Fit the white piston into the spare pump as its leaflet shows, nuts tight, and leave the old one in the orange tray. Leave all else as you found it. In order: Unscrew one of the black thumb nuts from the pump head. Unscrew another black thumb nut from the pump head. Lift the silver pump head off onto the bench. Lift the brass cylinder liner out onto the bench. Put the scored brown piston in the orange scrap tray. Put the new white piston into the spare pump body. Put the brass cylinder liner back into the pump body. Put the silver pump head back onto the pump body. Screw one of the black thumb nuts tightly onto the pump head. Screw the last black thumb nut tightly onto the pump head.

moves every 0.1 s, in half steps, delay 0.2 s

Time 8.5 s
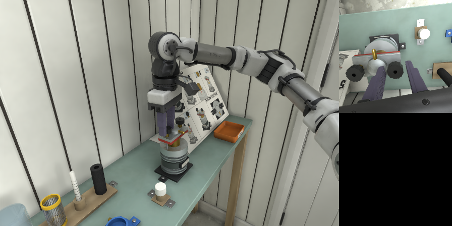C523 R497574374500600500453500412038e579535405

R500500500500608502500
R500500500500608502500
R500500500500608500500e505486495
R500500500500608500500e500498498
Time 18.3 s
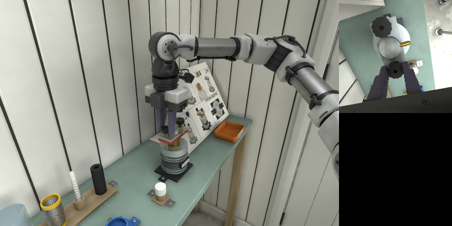C523 R497574375500600501580500440027e583524401

R500498500500396500500
R500498500500392500500
R500498500500392498500
R500498500500392498500e491518505
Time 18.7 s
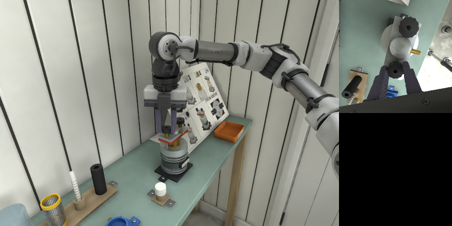C523 R497574375500600500600500498027e581531404

R500498500500390498500e496506501
R500498500500390498500e498504502
R500498500502392498500e500492498
R500498500502392500500
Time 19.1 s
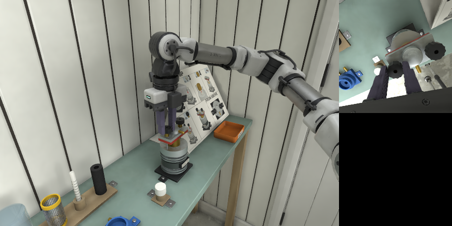C523 R497574375500600500570500572027e580535405

R500498500502392500500e500494498
R500498500502392498500e498494498
R500498500502392498500e498494498
R500498498502390500500e500496498
